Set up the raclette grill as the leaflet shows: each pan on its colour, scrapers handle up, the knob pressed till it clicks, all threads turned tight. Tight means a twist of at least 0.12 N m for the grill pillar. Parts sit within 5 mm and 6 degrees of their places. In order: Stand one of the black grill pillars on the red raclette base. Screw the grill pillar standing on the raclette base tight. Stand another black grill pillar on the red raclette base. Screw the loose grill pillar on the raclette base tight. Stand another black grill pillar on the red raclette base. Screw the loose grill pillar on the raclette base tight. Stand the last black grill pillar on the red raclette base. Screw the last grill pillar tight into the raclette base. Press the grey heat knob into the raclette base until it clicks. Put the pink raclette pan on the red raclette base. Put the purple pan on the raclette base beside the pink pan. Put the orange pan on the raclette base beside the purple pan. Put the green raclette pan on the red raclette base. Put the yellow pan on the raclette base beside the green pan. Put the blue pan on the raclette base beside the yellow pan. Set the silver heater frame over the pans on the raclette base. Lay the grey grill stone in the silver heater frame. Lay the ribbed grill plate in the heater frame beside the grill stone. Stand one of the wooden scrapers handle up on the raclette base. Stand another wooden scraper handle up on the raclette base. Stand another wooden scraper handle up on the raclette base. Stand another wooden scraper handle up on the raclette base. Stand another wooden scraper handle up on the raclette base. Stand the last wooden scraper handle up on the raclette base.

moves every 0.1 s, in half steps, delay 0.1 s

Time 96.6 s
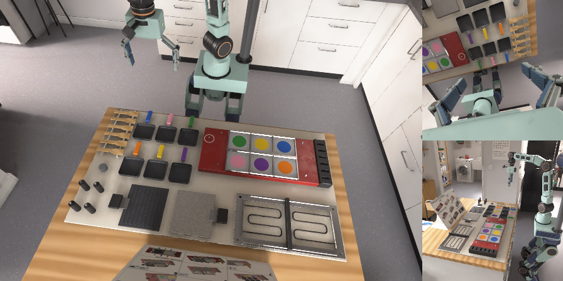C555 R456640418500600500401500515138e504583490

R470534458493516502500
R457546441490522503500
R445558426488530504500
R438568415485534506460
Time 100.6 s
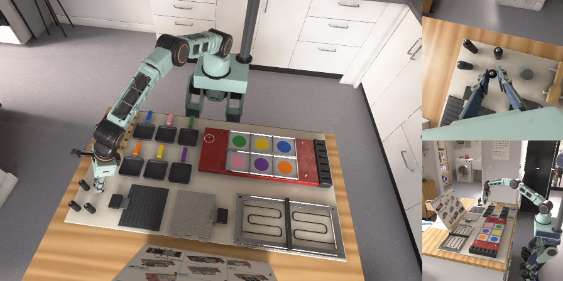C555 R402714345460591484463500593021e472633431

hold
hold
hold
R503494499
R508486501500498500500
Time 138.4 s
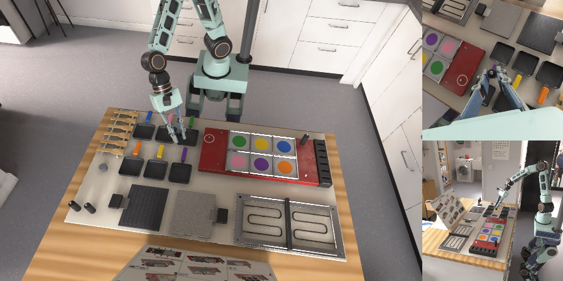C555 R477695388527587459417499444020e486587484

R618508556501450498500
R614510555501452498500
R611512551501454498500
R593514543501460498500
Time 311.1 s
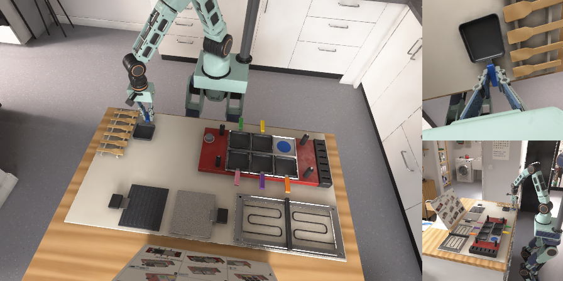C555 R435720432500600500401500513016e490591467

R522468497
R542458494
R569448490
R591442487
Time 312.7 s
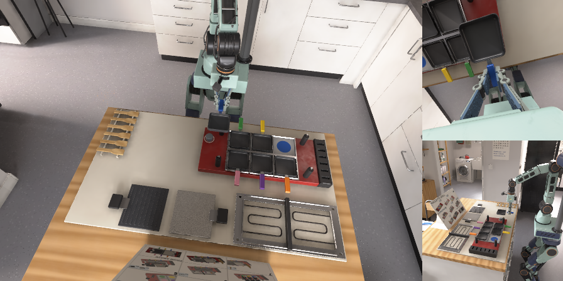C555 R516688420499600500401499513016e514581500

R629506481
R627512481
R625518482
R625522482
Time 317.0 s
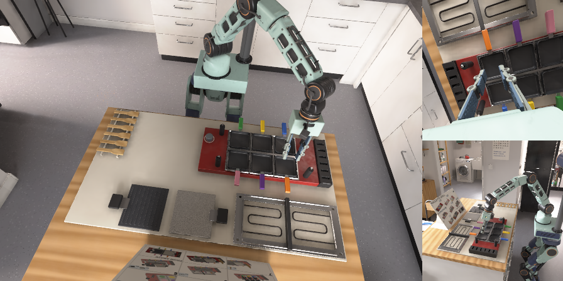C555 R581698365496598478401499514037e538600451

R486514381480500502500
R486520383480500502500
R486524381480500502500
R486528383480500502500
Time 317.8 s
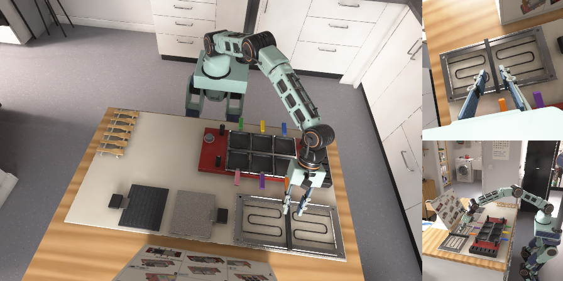C555 R574708318493590456401499513037e543627428

R499512478
hold
hold
hold
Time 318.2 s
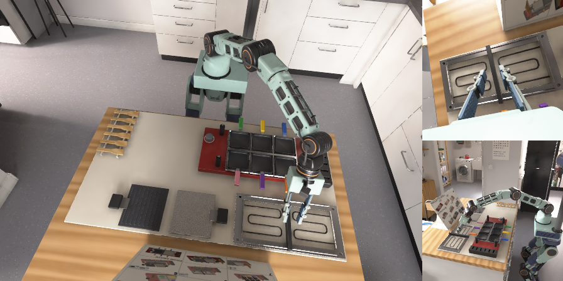C555 R574710314494588454401500513036e544632425

hold
hold
R500508500
R500516500499500502500
R500524500499502502500
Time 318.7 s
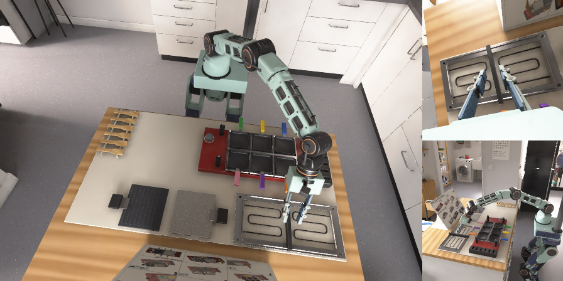C555 R574710314494588453401500513037e544632425

R500528500
R498528499
R498524499
R500518500
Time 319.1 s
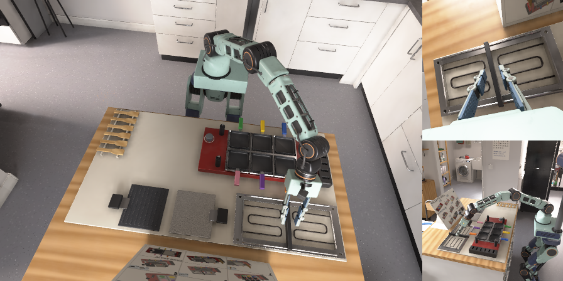C555 R574716314493588453401499514036e545634425

R500512500
hold
hold
R500500500500500500470
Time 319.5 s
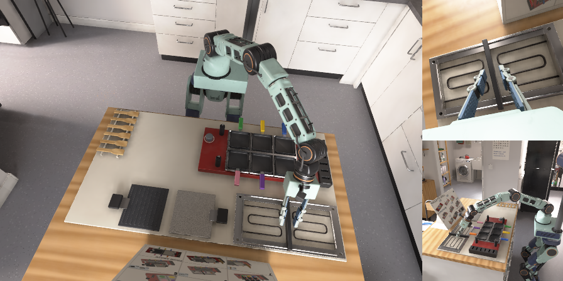C555 R574719314493588453401499514037e545635424

hold
hold
hold
hold
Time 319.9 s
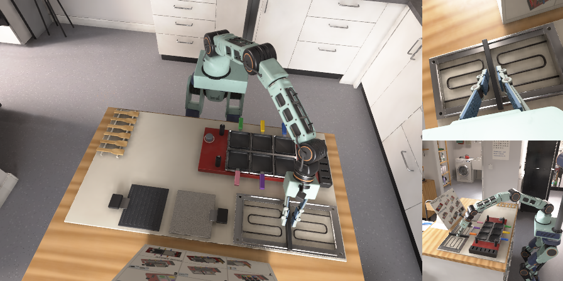C555 R574719314493588453401499514016e545635424

hold
hold
hold
R500486500
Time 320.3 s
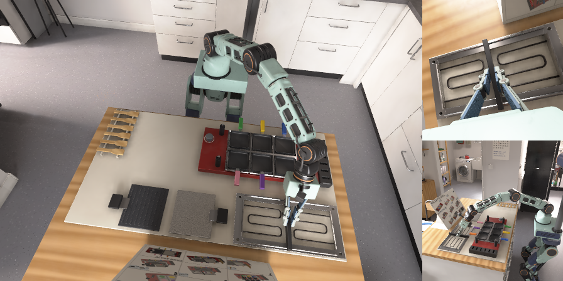C555 R574719314493588453401499514013e545635424

R500470500
R501438498
R501414503
R500396506
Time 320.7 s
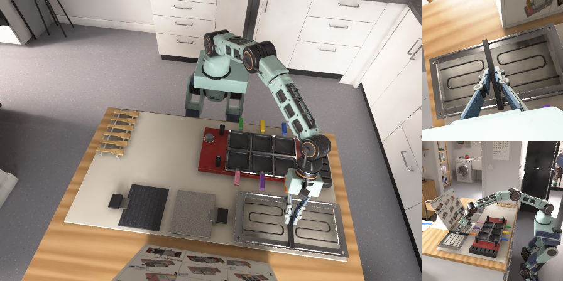C555 R574711314493588454401499514013e545634425

R497392516
R492402535
R488418559
R482436587497500501500
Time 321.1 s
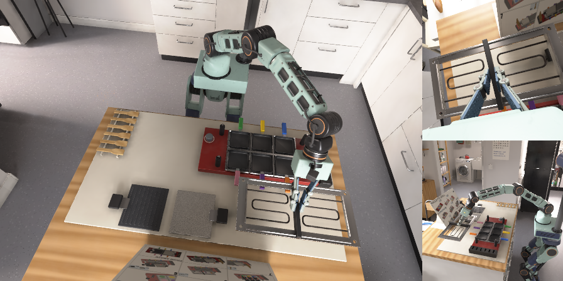C555 R573690319493588453401500514013e543623430

R477452609e464394591
R474468622502500501500e461408594
R472480624e467420596
R471494626
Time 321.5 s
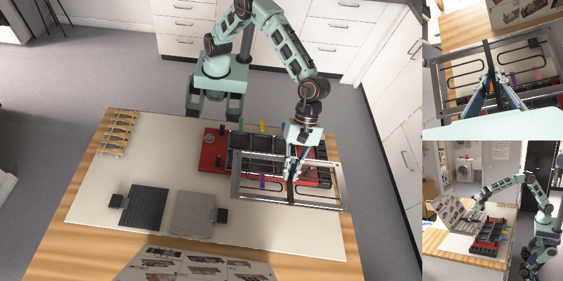C555 R568681343493587452401500513013e535600450

R472504624
R474516622
R475524614
R478528594
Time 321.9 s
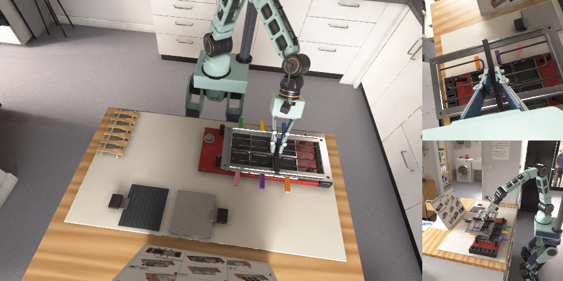C555 R562684370494587452401500514013e528587472

R484528571
R491520544
R497512520
R500502506
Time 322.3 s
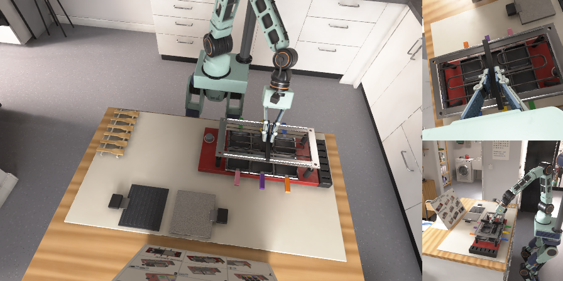C555 R559689383493588453401500514013e525584482

hold
hold
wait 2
R497504501
R496510501
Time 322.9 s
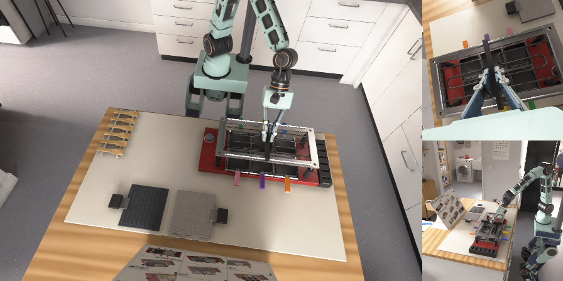C555 R559690384493588453401500514013e525584482

R496518499501500498500
R496522499
R497522501
R499518502
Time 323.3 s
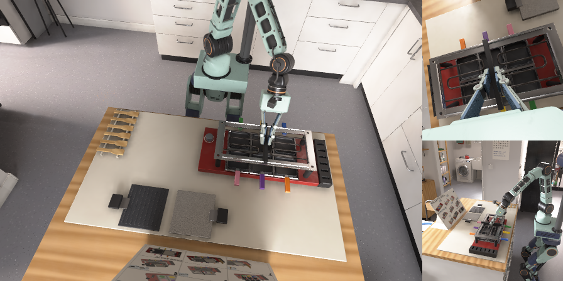C555 R558695383494588453401500514013e526585480

R499514502
R498506499
R499500502
hold
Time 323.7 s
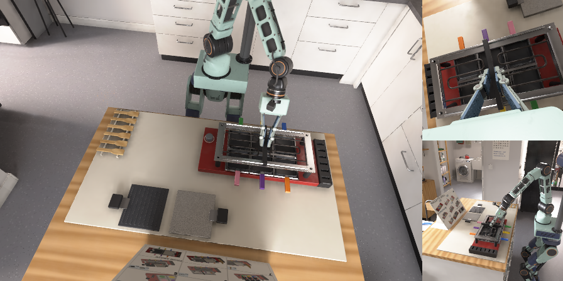C555 R558698383494588453401500514013e527585478

hold
hold
R498502499500500500516
hold
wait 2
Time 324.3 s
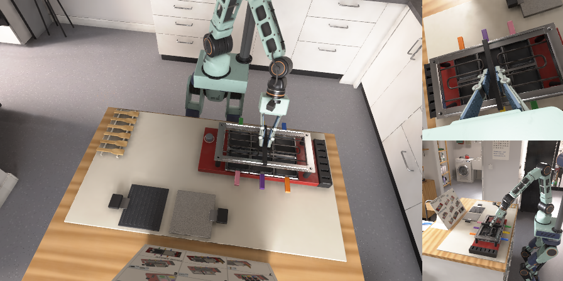C555 R558698383494588453401500514022e527585478

hold
hold
R500496500
R499488502
R497478497
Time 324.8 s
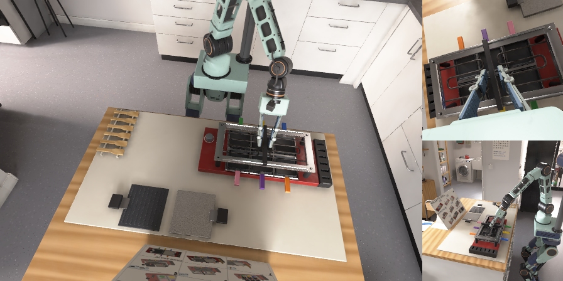C555 R558698383494588453401500514029e527585478

R493466489
R484464473503500499500
R470466453506500500500
R456476432508500501524
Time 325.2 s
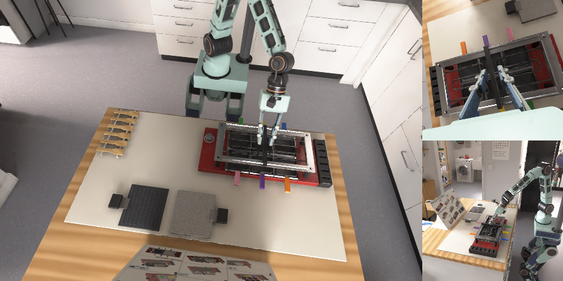C555 R556691381494588454401501514029e525585479

R447488416509500499500
R439500407509500499500
R436508404509500499500
R436516404509500499500
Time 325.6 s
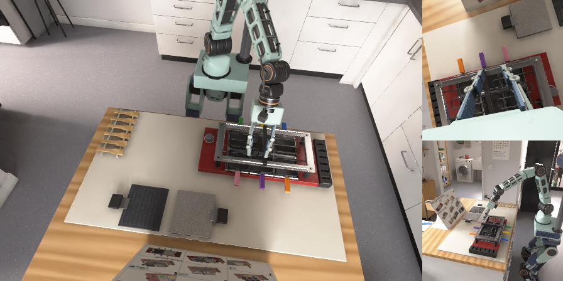C555 R545688363494592461401500514053e524588467

R437524406509500499500
R439532407507500498500
R440538409507500498500
R443544415506500500500
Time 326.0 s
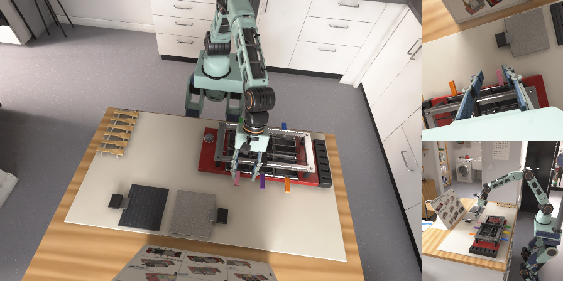C555 R531693343496595468401500514053e520599447

R446550418506500500500
R452548426504500499500
R461542442503500499500
R475530462502500501500
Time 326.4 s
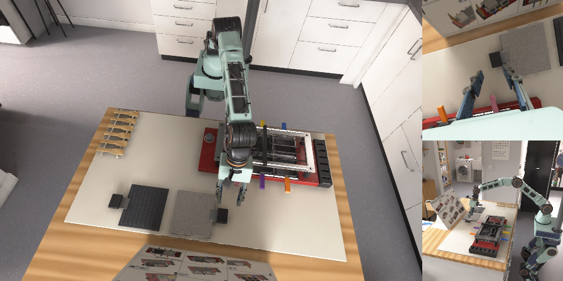C555 R519704325496597475401500514053e515618428

R488520479
R495510490
hold
hold
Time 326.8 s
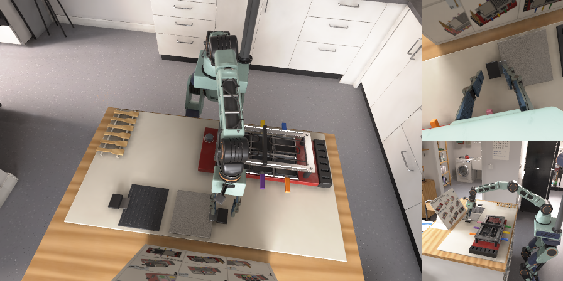C555 R515709319496597476401499514054e514627423

hold
hold
hold
R502508501
R502514501
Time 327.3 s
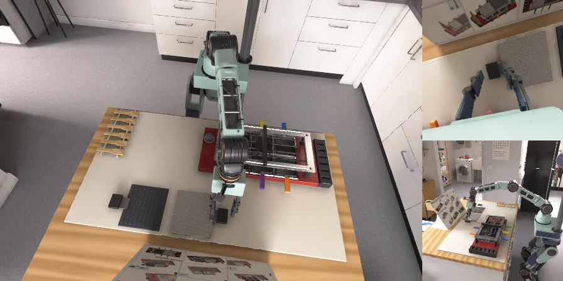C555 R515709319496597476401499514053e514626423

R502524501
R500528500
R500528500
R499524502
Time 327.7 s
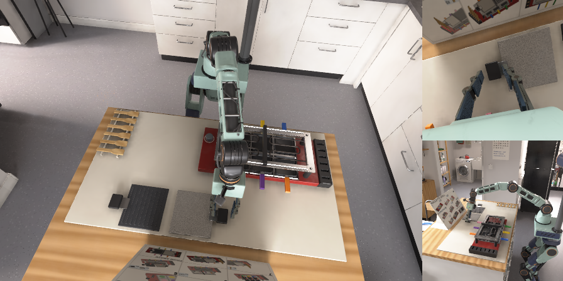C555 R515713319496597476401499514053e514627422

R500516500
R500510500
hold
hold
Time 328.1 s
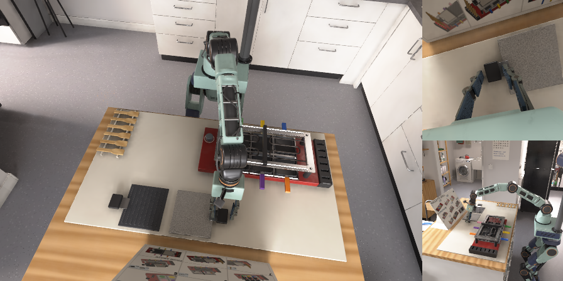C555 R515717319496597476401499514053e514628422

hold
R500500500500500500473
hold
hold
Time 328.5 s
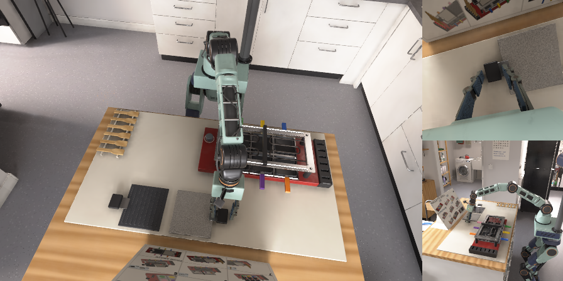C555 R515717319496597476401499514048e514628422

hold
hold
hold
hold
